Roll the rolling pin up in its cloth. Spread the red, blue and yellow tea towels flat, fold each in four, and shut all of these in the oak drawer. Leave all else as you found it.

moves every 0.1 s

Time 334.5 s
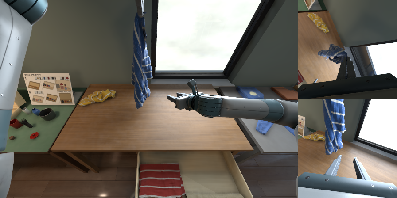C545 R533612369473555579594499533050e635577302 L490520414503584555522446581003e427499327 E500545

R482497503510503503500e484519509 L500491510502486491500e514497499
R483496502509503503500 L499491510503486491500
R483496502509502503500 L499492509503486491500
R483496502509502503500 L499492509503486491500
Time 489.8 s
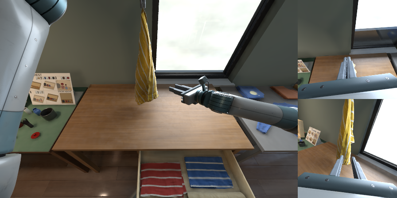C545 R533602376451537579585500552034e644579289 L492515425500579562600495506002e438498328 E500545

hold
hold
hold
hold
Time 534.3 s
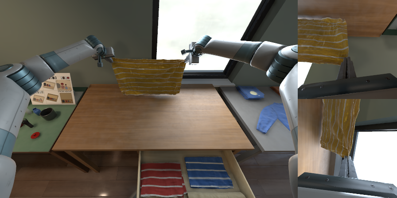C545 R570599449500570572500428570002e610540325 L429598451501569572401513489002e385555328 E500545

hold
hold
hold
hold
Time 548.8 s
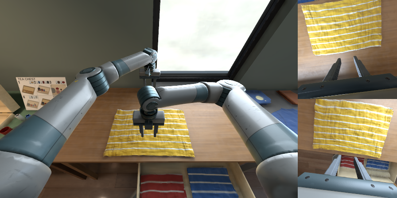C545 R498635318500600499600500499052e580577331 L500635403500600499400500501052e442565338 E500545

hold
hold
hold
hold
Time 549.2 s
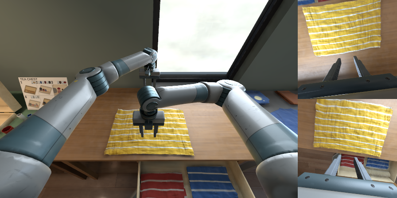C545 R498635320500600501600500499052e580577336 L500634405500600500400500501052e443566342 E500545

hold
hold
hold
hold
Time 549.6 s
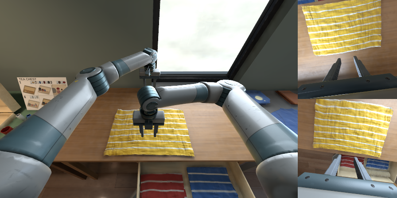C545 R498635319500600500600500499052e580577334 L500635404500600500400500501052e443566340 E500545

hold
hold
hold
R500501499 L499501498
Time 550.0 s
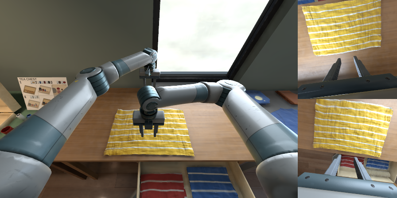C545 R498635319500600500600500499052e580577334 L500635404500600500400500501052e443566340 E500545

R500505498e501507500 L499505498e504507500
R500512498e501514500 L499511498e505514500
R500520499e501521500 L500519498e505521500
R500526500e501526499 L500525499e505527500
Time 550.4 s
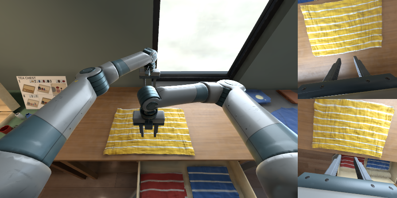C545 R498635319500600500600500499052e580577335 L500634404500600500400500501052e443565341 E500545

R500532499e501531499 L500532499e505531499
R499533499e501533498 L500533499e505532499
R499530498e501531499 L499530498e505530499
R499527499e501528499 L499527498e505528499
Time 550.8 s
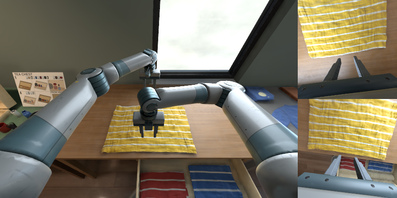C545 R498636319500600500600500499052e580578334 L500636404500600500400500501052e443566340 E500545

R500522498e501524500 L499522498e505525500
R500524499e501525500 L500524498e505526500
R500525499e501526500 L500524499e505526500
R500527499e501528500 L500527499e505528500
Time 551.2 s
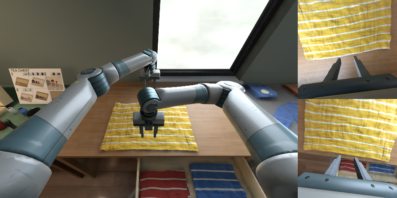C545 R498636319500600500600500499052e580578334 L500636404500600500400500501052e443567341 E500545

R500527499e501528500 L500526499e505528500
R500527499e501529499 L500527498e504529500
R500527499e501528499 L500526498e504529500
R499525499e501527500 L499525498e504528500
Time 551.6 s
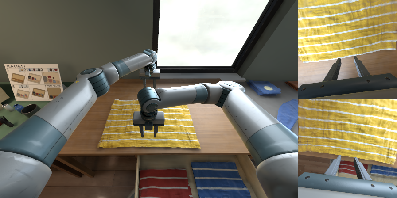C545 R498636319500600500600500499052e580578334 L500636404500600500400500501052e443566341 E500545

R499523499e501525500 L499523499e504526500
R499518499e500522501 L499518499e504523500
R500512499e502514501 L499511499
Re501508500 L500505498
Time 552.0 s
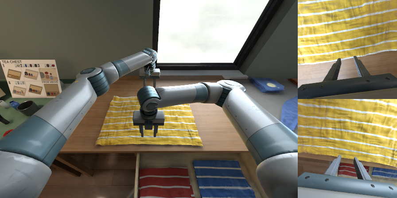C545 R498635319500600500600500499052e580577334 L500635404500600500400500501052e443566341 E500545

hold
hold
hold
hold
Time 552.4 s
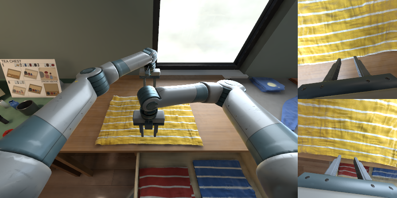C545 R498635319500600500600500499052e580577335 L500635404500600500400500501052e443566341 E500545

hold
R500503499 L500503499
R500507499 L500507499
R500513499 L500513499
R500517499 L500517499500501500500
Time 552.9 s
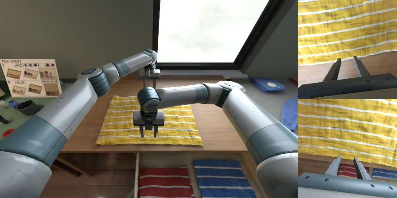C545 R498637319500600500600500499052e580579334 L500637404500600500400500501052e444567341 E500545

R501522498500501500500 L501522499
R501524498 L501523499
R501524498 L501523499
R500521499 L501521499501501500500
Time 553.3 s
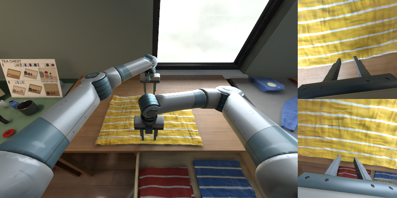C545 R498645319500600500600500498052e581584332 L501645404500600499400500502052e446571340 E500545

R500518499 L500518499
R500514499 L500515499
R500511499500501500500 L500511499
R500508499 L501508499
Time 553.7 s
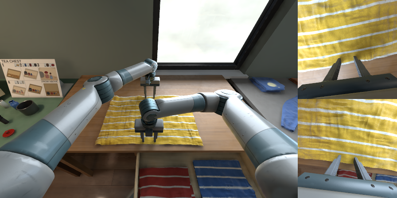C545 R498651319500600500600500498052e582588331 L501651405500600500400500503052e447575339 E500545

R500505499
hold
hold
R500503499500500500490 L499502498500500500490
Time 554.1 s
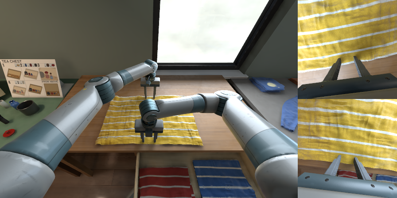C545 R498651319500600500600500497052e582588331 L501651405500600500400500503052e447575339 E500545

R500503499500500500490 L499502498500500500490
R501503499500500500490 L499502498500500500490
R501503499500500500490 L499502499499500500490
R500503499500500500490 L499502499499500500490
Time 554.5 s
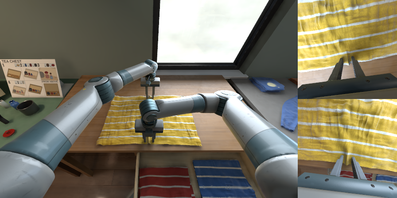C545 R499651319500600500600500497033e582588331 L501651405500600501400500503033e447575339 E500545

R500503499500500500490 L499502499500500500490
R500503499500500500490 L499502498500500500490
R500503499500500500490 L499502498500500500490
R500503499500500500491 L499502498500500500490
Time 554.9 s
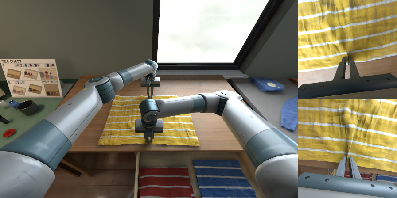C545 R498651319500600500600500497015e582588331 L501651405500600500400500503014e448575339 E500545

R500503499500500500493 L499502499500500500493
L498502499500500500493
hold
hold
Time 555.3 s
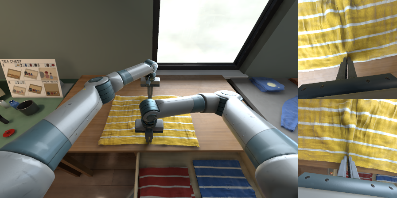C545 R498651320500600500600500497007e582588331 L501651405500600501400500503005e447575339 E500545

L499502498500500500495
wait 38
R500502499
hold
R500501499 L499501499
R500500499 L499500499
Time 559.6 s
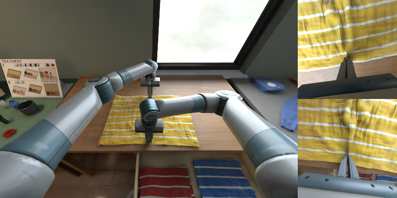C545 R498651319500600500600500497007e582588331 L501651405500600501400500503003e447575339 E500545

hold
L499499498
hold
hold
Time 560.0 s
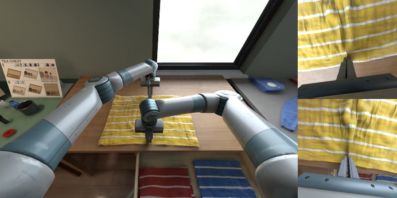C545 R498651319500600500600500497006e582588331 L501651405500600501400500503003e447575339 E500545

hold
R501499499500500500495 L499498499
R501498499
R500496499 L500496499
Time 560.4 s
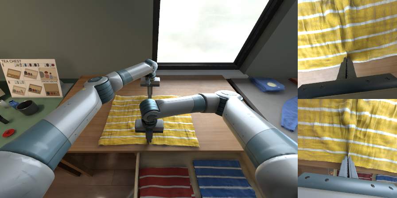C545 R499651319500600500600500497002e582588331 L501651405500600500400500503003e447575339 E500545

R500495499 L500495498
R499494499 L500493498
R500494499 L499493498
R499494499 L500493499
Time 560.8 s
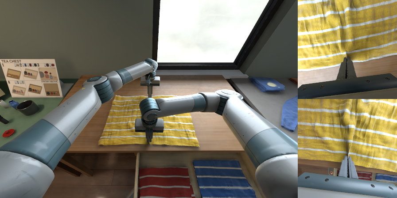C545 R499649319500600500600500497002e582587331 L501649404500600500400500503003e446574339 E500545

R500494499 L500494499
R499495499 L500495499
R500496499 L499496498
L499497498
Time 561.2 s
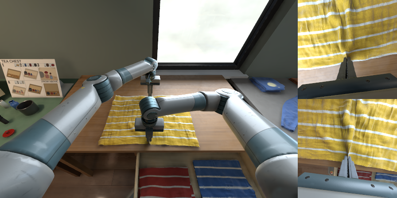C545 R499648319500600500600500497002e582586331 L501648405500600500400500503003e446573339 E500545

hold
hold
hold
R500493499500500499500 L500493499
R500486499 L500486499500500499500e501491502
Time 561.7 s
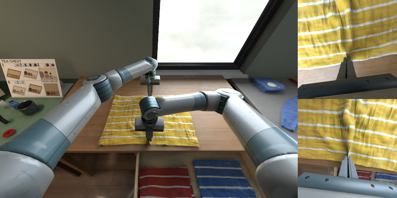C545 R499647319500600500600500497002e582586332 L501647404500600500400500503003e446573339 E500545

R501476499499499499500 L500476499
R503469499498499498500 L501469498500499498500
R505461498497499498500 L502460498500499498500
R506455498496499497500e499460510 L504454498501499497500
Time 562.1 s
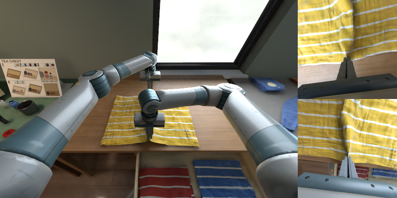C545 R500638319502600498600498498002e581580334 L502638405502600501400502502003e443568340 E500545

R508451498496499497500e503446511 L505450498
R510449498496500497500 L506449498501499497500
R512449497496500496500e504451505 L508449498501499496500
R513449496496500496500e505447503 L510449498501499495500e501484500
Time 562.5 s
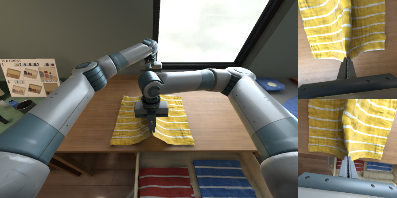C545 R503620318505600493600495499002e582562337 L504620404505600502400505501003e441559341 E500545

R515450496496500495500e505447501 L513449497502500495500e502474502
R517451495496501494500e509446498 L515451496502500495500e503475502
R519451494495501494500e509446495 L518450495503500495500e506471499
R520452493495501494500e511453493 L521453493502500495500e508476499
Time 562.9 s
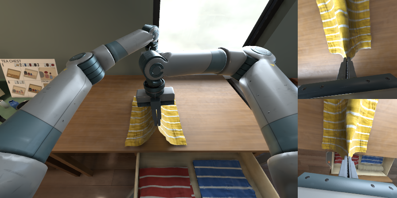C545 R509604317511599489599489498002e584543336 L509604404511599504401511501003e441551342 E500545

R523454493495500495500e513457490 L524455492502500494500
R526456493496500494500e516455487 L526455492502499494500
R530459492495500493500e518453484 L531458491503499493500
R533462490495501492500e520453481 L535461489503499493500
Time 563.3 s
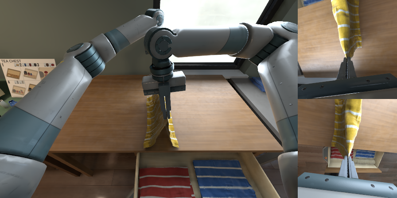C545 R517588315517597483598482499002e590526332 L518588401518598507402518501003e444543341 E500545

R538467489494502492500e523459479 L539466489503500492500
R542471489494502491500e524462477 L542471488503500491500
R546476488494502490500e526473479 L546476488503499490500
R548479488494501490500e527474477 L548479488503499490500
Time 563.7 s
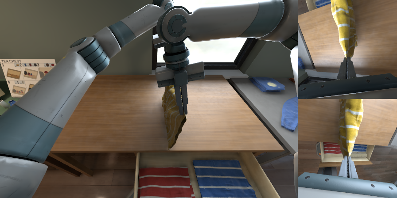C545 R531578312526594476596473498002e598512324 L532578398527596510404527501003e450539340 E500545

R549483487495501490500e526474475 L549483487502499490500
R549486487495502491500e526472472 L549487486502500491500
R550492486495502491500e527478472 L550492486502500491500
R549496486495502492500e526482473 L549497486502500492500
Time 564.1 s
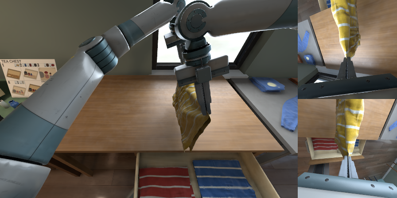C545 R549574307535589470593463499002e608503314 L550574393537592513407537501003e458539339 E500545

R545501487496501493500e525491477 L545501487501500493500
R540503488497501494500e521493480 L540503488500500494500
R533505490498501495500e516494483 L533505490500500494500
R526505491498501495500e513496487 L526505491
